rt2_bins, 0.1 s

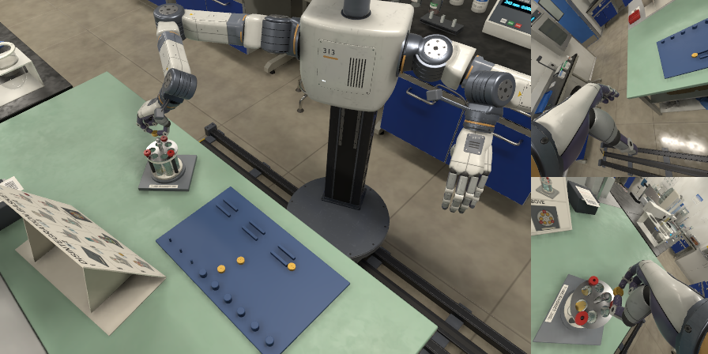R 410 -496 147, 0 -6 -100, 9 -99 6, 7, tips 18 31 107, 18 61 108, 7 45 63, -10 43 56, -22 42 51. L 447 330 258, 0 0 -100, -100 0 0, 96, tips 15 12 123, 21 -105 124, 4 -107 125, -13 -106 122, -28 -105 102. Base. Camera 1176 218 1008, -61 -29 -74, -37 93 -6

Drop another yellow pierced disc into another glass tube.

0 128 128 124 128 128 128 255 128 128 128 128 128 128 128 128 128 128 128 128 128 128 128 128 128 128 128 128 128 0 128 128 128 128 128 128 128 128 128 128 128 128 128 128 128 128 128 128
